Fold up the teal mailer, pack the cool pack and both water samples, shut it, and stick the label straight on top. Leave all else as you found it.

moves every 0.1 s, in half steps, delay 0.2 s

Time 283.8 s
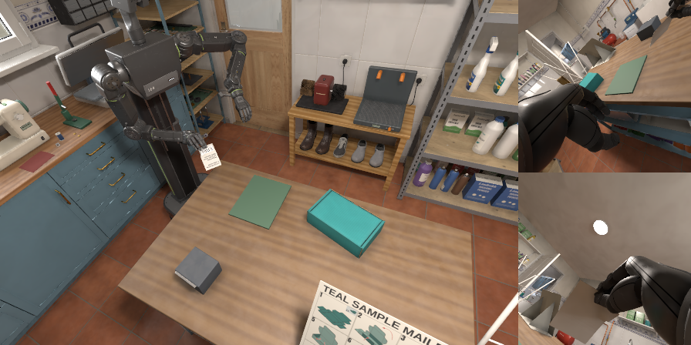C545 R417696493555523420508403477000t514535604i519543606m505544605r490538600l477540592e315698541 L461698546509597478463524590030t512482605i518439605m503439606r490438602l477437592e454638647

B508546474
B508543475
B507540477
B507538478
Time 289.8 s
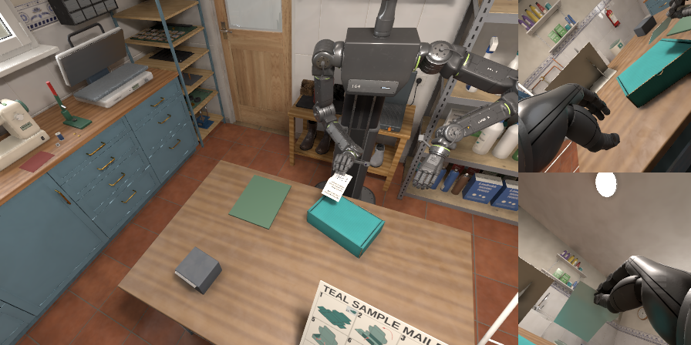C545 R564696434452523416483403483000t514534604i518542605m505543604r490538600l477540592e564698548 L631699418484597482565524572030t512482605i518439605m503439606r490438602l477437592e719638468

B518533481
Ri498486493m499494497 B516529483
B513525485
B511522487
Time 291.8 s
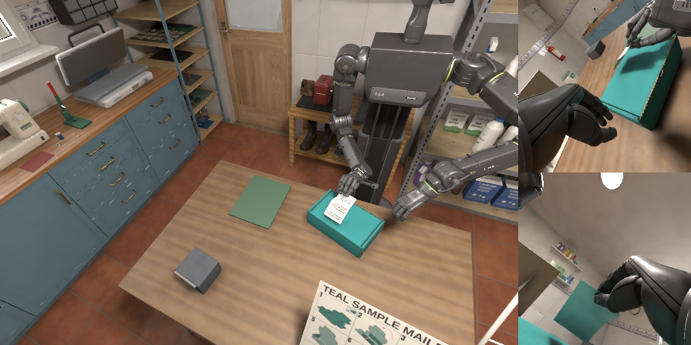C545 R564705415444523421481403485000t514535604i517543606m504543604r490538600l477540592e580698526 L601705391493600495597508521009t512472605i518450606m504452606r490447602l477447592e699638412

L350518477504560485500t500495500i500505499m500504499r500504500l500505500
Rt503519492m500494497 L356518484504558485500t500495500r500504500l500505500
R500498503 L392514496504544491500t500496499i500502499m500501499r500507500
L436508505t501493498i500503499m500501500
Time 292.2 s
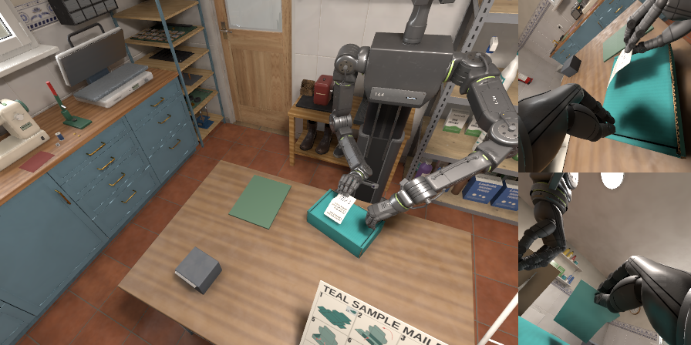C545 R564705415444524421481403485000t514535604i517543606m504543604r490538600l477540592e580698526 L578709386502600497599498489000t512467605i518458605m503458605r490452602l477454592e669640409

L474506508501512498500t501496499i500501500
L496502505t501496499i500501500
hold
hold
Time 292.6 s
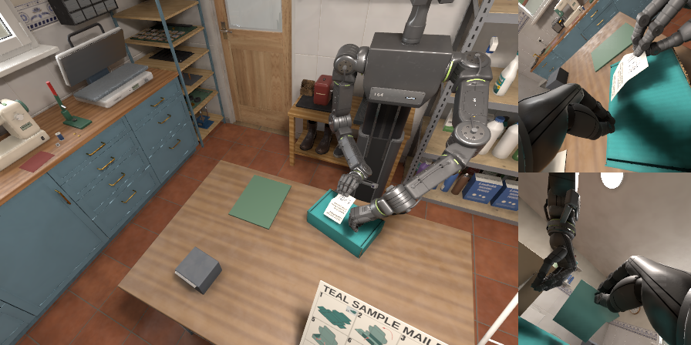C545 R564705415444523421481403485000t513535604i517543606m504543604r490538600l477540592e580698526 L567710386505600499596495474000t512466605i518458605m503459605r490458602l477456592e648644415

Lt501497499
hold
hold
hold
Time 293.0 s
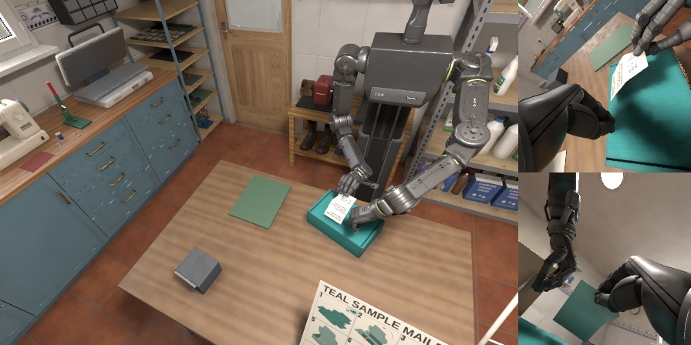C545 R564705415444523421481403485000t513535604i517543606m504543604r490538600l477540592e580698526 L568710386505600499596495473000t512466605i518458605m503459605r490458602l477456592e648644415

hold
hold
Rt502518491m500493496
hold
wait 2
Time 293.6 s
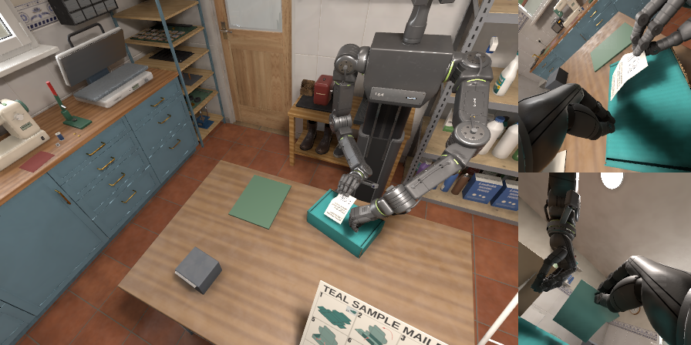C545 R564705415444523421481403485000t513535604i517543606m504543604r490538600l477540592e580698526 L568710386505600498596495473000t512466605i518458605m503459605r490458602l477456592e648644415

hold
hold
hold
hold
hold
hold
hold
hold
hold
hold
hold
hold
hold
hold
hold
hold
hold
hold
hold
hold
hold
hold
Rt502518492
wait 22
Rt501517493
hold
hold
hold
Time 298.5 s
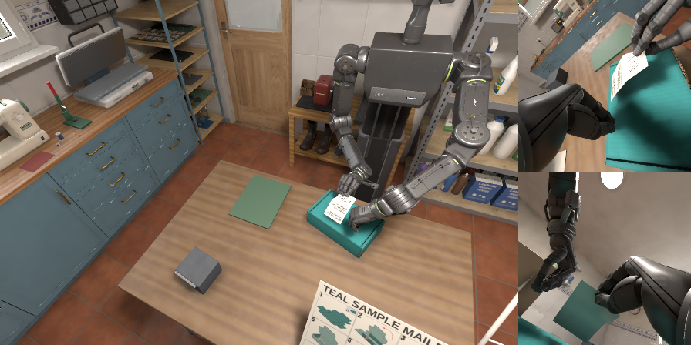C545 R564705415444523421481403485000t513535604i517543605m503543604r490538600l477540592e580698526 L568710386505600498596495473000t512466605i518458605m503459605r490458602l477456592e648644415

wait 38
R502512497502500501500
R502524494503500502500 L498500506
R505532494504500501500 L479506524
R504532498507500498500 L458514546
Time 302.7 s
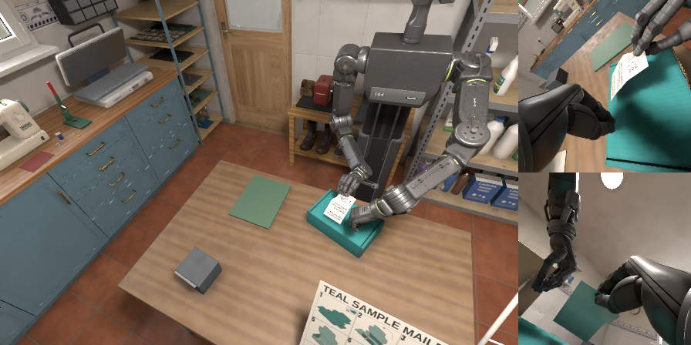C545 R564705415444523421481403485000t513535604i517543605m503543604r490538600l477540592e580698526 L568710386505600498596495473000t512466605i518458605m503459605r490458602l477456592e648644415

R503528502513500490500 L442522564
R504522505518500483500 L436524572
R504516505522500477500 L440526570500502500500
R502510504524500475500e523498520 L448528559
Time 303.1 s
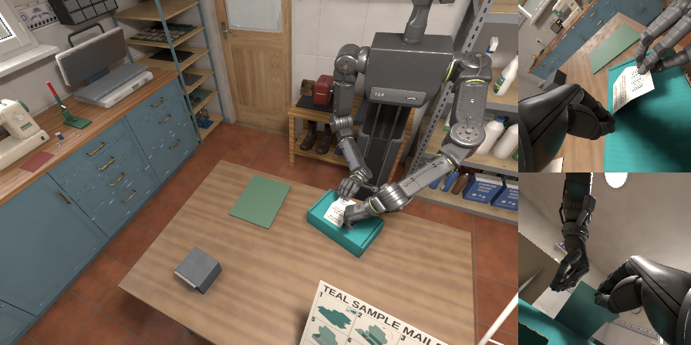C545 R564710414444527422480404481000t513535604i517543605m503543604r490538600l477540592e581698524 L563712391505600499596495473000t512466605i518458605m503459605r490458602l477456592e644646417

R503506502519498482500 L463530542
L478534529
L489534514
R502500501501500498500 L497534508
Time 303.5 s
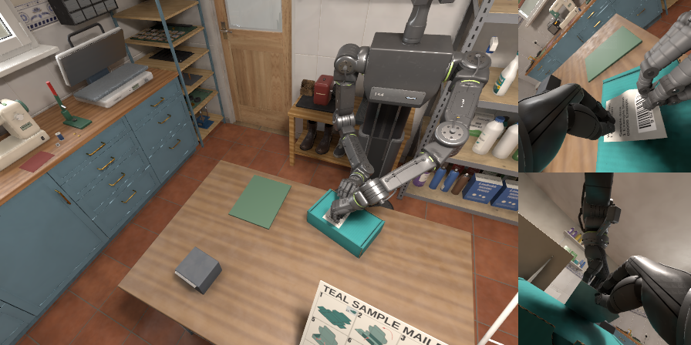C545 R565713415448542425469410470000t512535604i517543605m503543604r490538600l477540592e585698527 L554717400505600499596494473000t512466605i518458605m503459605r490458602l477456592e637648422

L499524504
hold
Rt502518492 Lt501493498i499503499
Lt502486494i499507497m500502498
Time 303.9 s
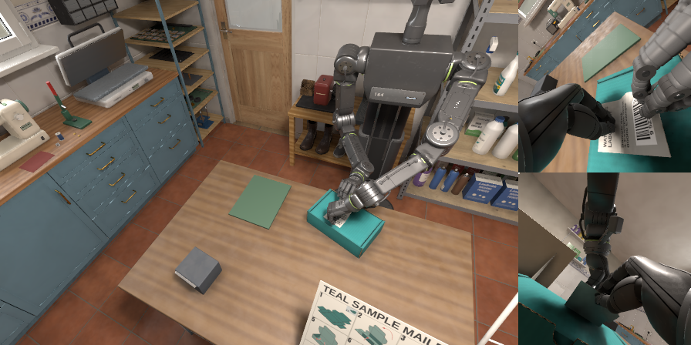C545 R565713415450545426467411468000t512535604i517542605m503543604r490538600l477540592e585698528 L552721402505600499596495473000t512466605i518458605m504460605r490458602l477456592e633651426

Lt503479491i499510496m500504498
L503508502t503476488i499512494m500505497
Rt502514494i499489495m501495497 Lt504475487i498513494m501506497
Rt501505499i500496499m500498499 Lt504479490i498511495m501504498
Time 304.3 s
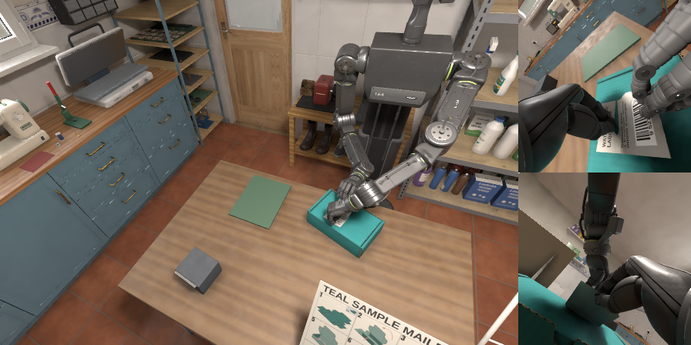C545 R565713415449545426467411469000t512535604i517542605m503543604r490538600l477540592e585698527 L552722402505600498596495473000t512464604i518460605m503460604r490458602l477456592e633651426

Rt500499500i500501500m500501500r500501500l500501500 Lt506478488i500512494m501505497
Rt500499500i501501500r500502500l500502500 Lt505480490
Rt500498500i500505501m500502500r500503500l500503500 Lt503488494i498506497m500503499
Rt500498499i500505500m500503500r500503500l500503500 Lt505480489i498511494m501506497
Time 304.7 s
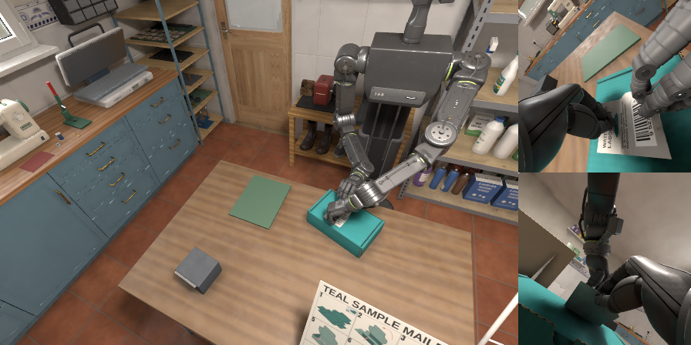C545 R565713415449545426467411469000t512534604i517543606m504544604r490538600l477541592e585698528 L552722402505600499596495472000t511461603i519461604m503460604r490458602l477456592e633651426

Rt500495499i500510499m500506500r499507500l500506500
Rt500492500i500511501m500507501r500509501l500512500
Rt500492500i501510500m500506501r500508501
Rt500493501i501504500r500508501
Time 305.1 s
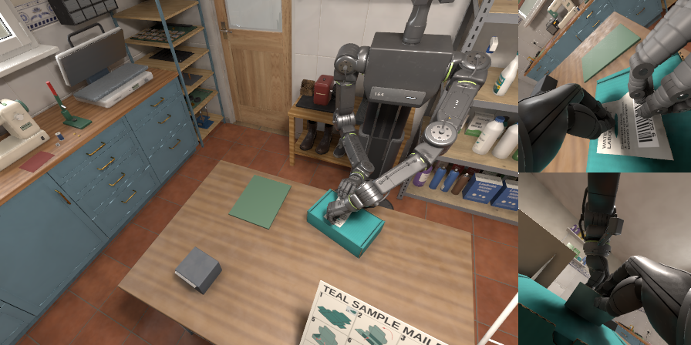C545 R565713415449544426467411469003t512530604i517546606m504547604r489542600l477545592e585698528 L552722402505600498596495472000t511460602i518461604m503460604r490458602l477456592e633651426

Rr500505501 Lt504483492i499509496m500505498
R500494500i500499499m500501500 Lt502492496i500504498m500502499
R503490502e492500501 Lt501501500i501499501m500499501
R512488511e487500510 Lt501502500i502498501
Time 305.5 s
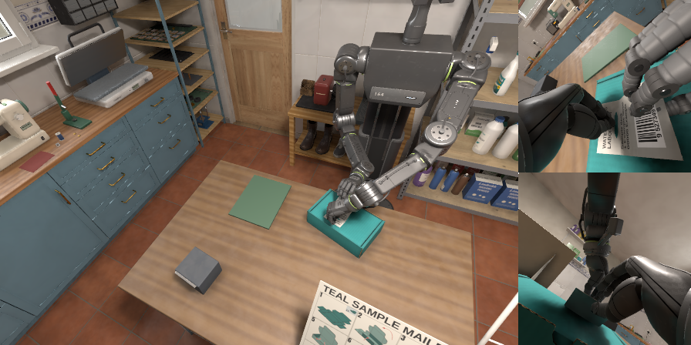C545 R565713415449544426467411469018t512522604i518554606m504553605r489553602l477555592e585698528 L552722402505600498596495472000t511460602i517461604m503460604r490458602l477456592e633651426

R522486524t501501500e481500518 Lm499499502
R529482537t501503499e483498530 Lt502496498i501500500m500500501
R533478550t501506499e487496540 Lt503485493i499505497m500502499
R527472563t501507498e476494552 Lt504477488i498510495m500504498
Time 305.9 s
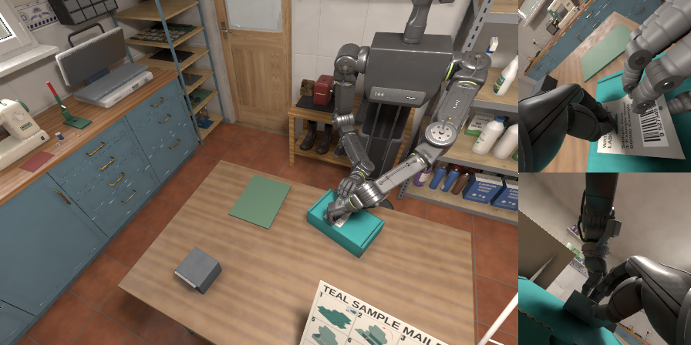C545 R566712415449544426467411469022t512519605i518553605m504553605r489553602l477555592e583698529 L552722402505600499596495472000t511464603i518461604m503460604r490458602l477456592e633651426

R516468575t501508498e457492560 Lt504478489
R501464586t501506499e443488569 Lm501504498
R491464588e446482575 Lt506480490i500509495m502505498
R491472568t500502500e464484558
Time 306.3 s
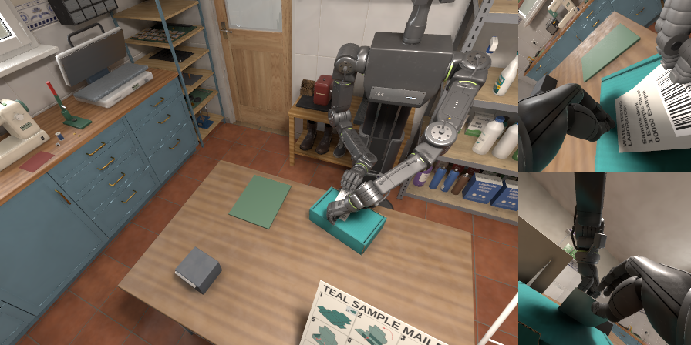C545 R570708424449544426467411469016t513524604i518553605m504553605r489553602l477555592e580697536 L552722402505600498596495472000t510460602i517463603m502460603r490458602l477456592e633651427

Re481490536
Rt499499500 Li500510495
Rt499499501
Rt499498501 Lt504484492i500508497m500504499
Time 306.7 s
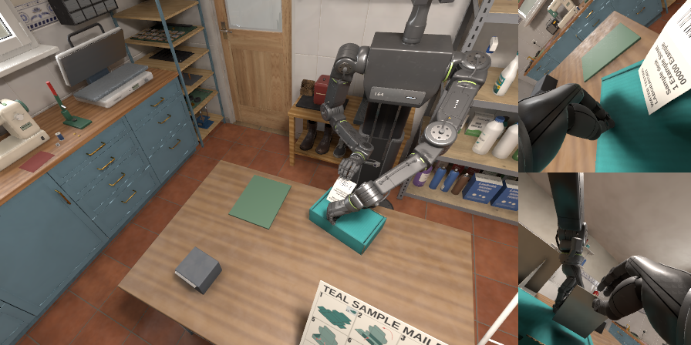C545 R569704435450545426467411468013t513528604i518553605m504553605r489553602l477555592e573695546 L552722402505600498596495473000t510459602i516462604m503460604r490458602l477456592e633651426

Lt502493496i501503499m500502500
Rt500498500 Lt501502500i502498501m500499502
Lt501503500i503497501
Lm500498502
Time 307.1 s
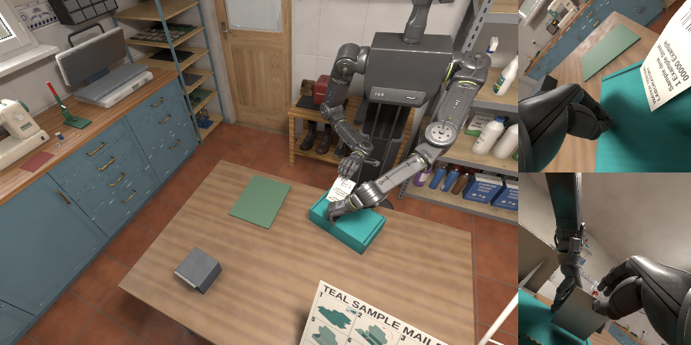C545 R569703436449545426467411469015t513526605i518553605m504553605r489553602l477555592e573695547 L552722402505600498596495472000t510459602i517462604m502460604r490458602l477456592e633651426

R501500498 Lt500502500m499498502
Lt499502500
Li502496501m499497502
R500500500
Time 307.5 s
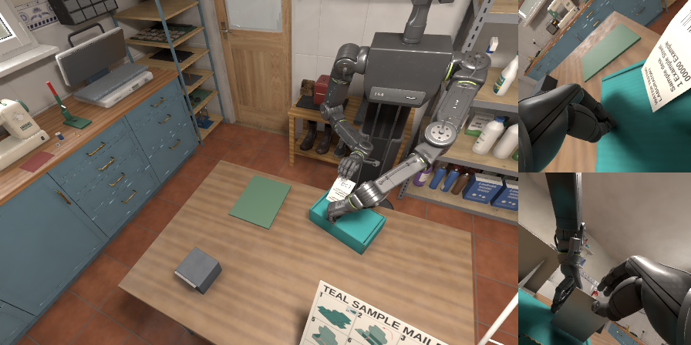C545 R569703436449545426467411469016t513524604i518553605m504553605r489553602l477555592e573695547 L552722402505600498596495472000t511462602i519462604m503460604r490458602l477456592e633651426

hold
Lt499502500i502495502m499496503
hold
Ri500495500m500495500r500495500l500495500
Lt499502500
Ri500495500m500495500r500495500l500494500
Ri500495500m500495500r500495500l500494500 Lm498496503
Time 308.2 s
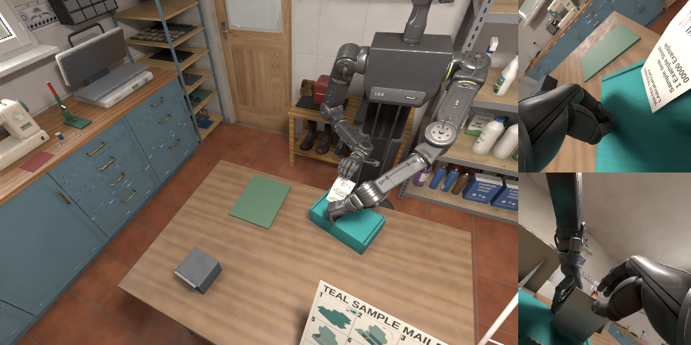C545 R568703436449544426467411469014t513524604i518551605m504551605r489551602l477553592e573695546 L552722402505600498596495472000t511463601i520462604m503460604r490458602l477456592e633651426

Ri500495500m500495500r500495500l500494500
Ri500494500m500495500r500495500 Lt499502500i502495502
Rt500503500i500499500m500500499r500495500l500496499
Rt501507498i500498498m500500499
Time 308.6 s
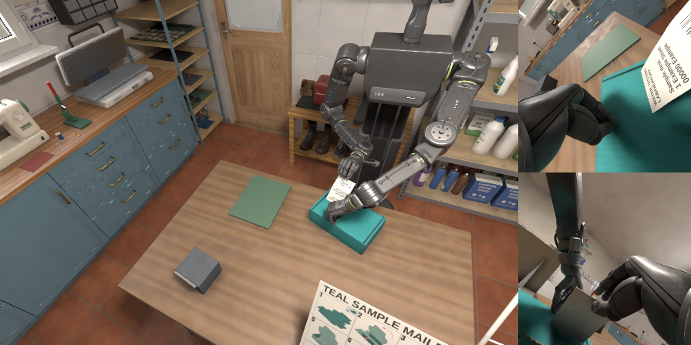C545 R568703436449544426467411469008t513524604i518545606m504545605r489545602l477545592e573695546 L552722402505600498596495472000t511463601i520462604m502461604r490458602l477456592e633651426

Rt501511497i499496497m500500499l500498500
Rt501510497i499496497
Rt500508498i500497499m500498500r500498500l500498500
Ri500496499
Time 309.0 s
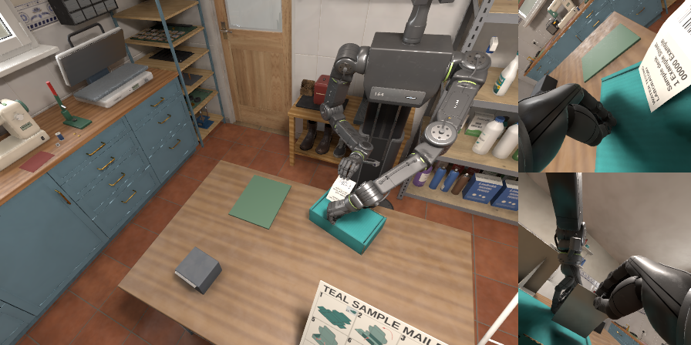C545 R568703436449544426467411469000t513531603i517541604m504544604r489541602l477542592e573695546 L552722402505600498596495472000t511463600i520462604m502461604r490458602l477456592e633651426

R502490501i500495498m500497499 L504496501
R502474501i499493498m500496499r500498500l500499500 L506476499e514480481
R501464496 L516460492
R498462486500502500500t501507498 L530450480500502500500i500499500
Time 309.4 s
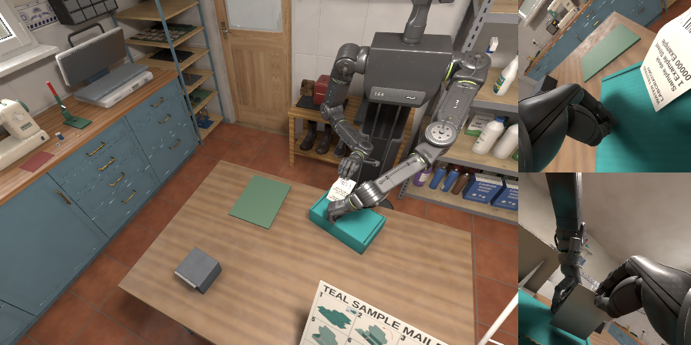C545 R568703436449545426467411469000t513532603i518541604m503543605r489539602l477541592e573695546 L552721402505600498596495472000t511464600i520460605m502460605r490458602l477456592e633651426

R497470470t501508498e503508470 L550452467500504500500t500496499i499503499m500500499
R495484454500504500500e490512447 L568460453500506500500t501492498i498505498m500501499
R493496440t501509497m500497499e479514429 L579468445500506500500t502492498
R490504430500504500500i500493497e473514417 L584472438500508500500
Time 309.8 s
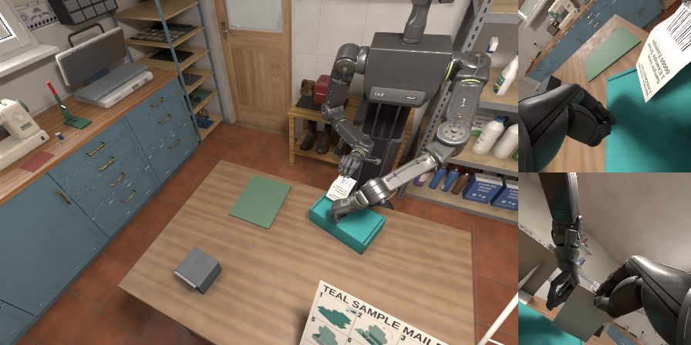C545 R568698433449545427467411469000t513532603i517541605m503542605r489538602l477540592e574695546 L557715398505600498596494472000t510463600i520460605m501457606r490458602l477456592e639647421

R488508426500504500500e477510415 L571478449t502502502i500497501m500499501
R485508426500504500500e488508416 L548484466
R489506439500504500500e498504433
R493502462
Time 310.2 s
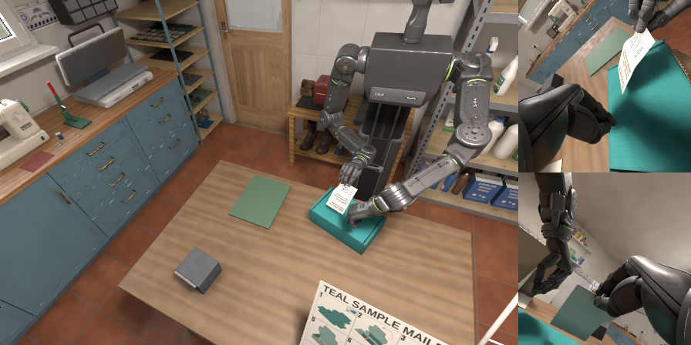C545 R566699422447545428466411470000t513532604i518540605m503542605r489538602l477540592e571697534 L568711389505600498595495468000t510462601i519461604m501456607r490458602l477456592e649645415

R498500483
Lm500501499
L502498504m501501499
Li500499500
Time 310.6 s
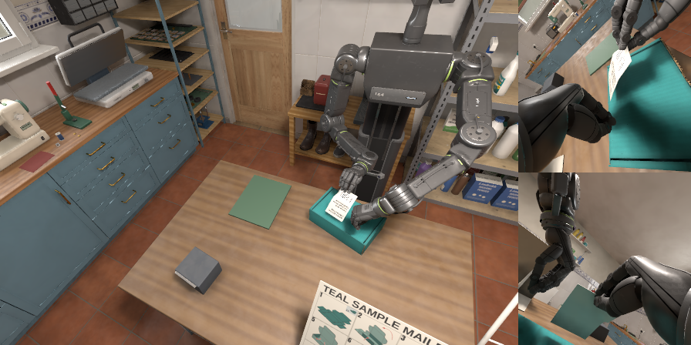C545 R564699415446545429466411470000t513532604i518540605m503542605r489538602l477540592e570698526 L570710388505600498595495468000t510463602i519460605m501456607r490458602l477456592e651644414

Lm501501499
hold
R502508501498500499500
R505524504496500495500 Lm500501500
R507538508495500494500
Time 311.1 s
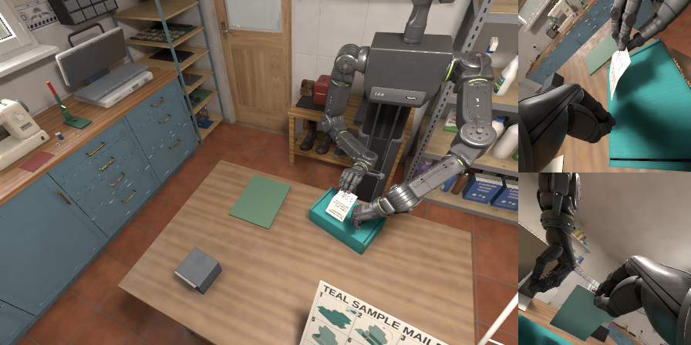C545 R564699415446545429466411470000t513532604i518540605m503542605r489538602l477540592e570698526 L570710388505600498595494468000t510463602i519461604m502457606r490458602l477456592e651644414

R510544510495500494500 Lm501502500
R510546513 Lm501502499
R514546515m501496498
R514544515501500498500
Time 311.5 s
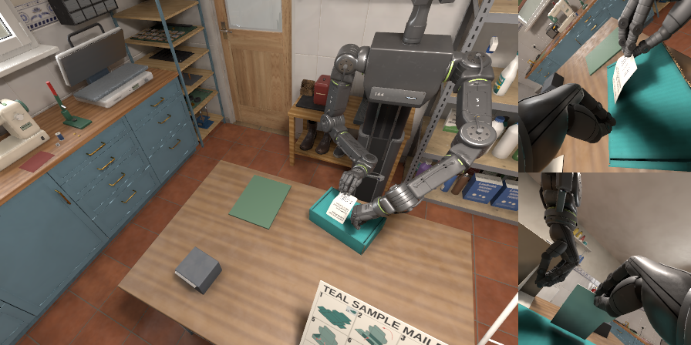C545 R565704416447544428464411472000t513532604i518540605m503542605r489538602l477540592e571698526 L570710388505600498595494468000t510463602i519461604m502457606r490458602l477456592e651644414

R514540515504500495500
R513534512510500490500 L488504516500502500500m500502499
R510526510518500483500 L465516543500506500500t501500500
R505518506524500475500e512500511 L443526565500510500500
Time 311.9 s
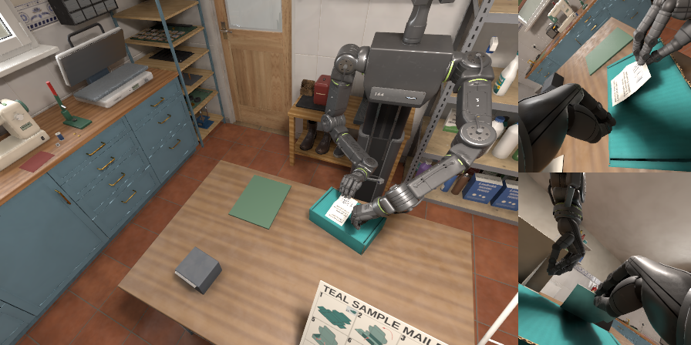C545 R567711418448545428462412472000t513532604i518540605m504541605r489538602l477540592e572698526 L570710388505600498595494468000t510463602i519461604m503457606r490458602l477456592e651644414

R499512504529500472500e501500506 L434534578500510500500m501502499
R497510500531500468500e490500497 L440536570500510500500
R497506498534500468500e481500488 L455538553
R497504498529500472500r501499499 L473540535
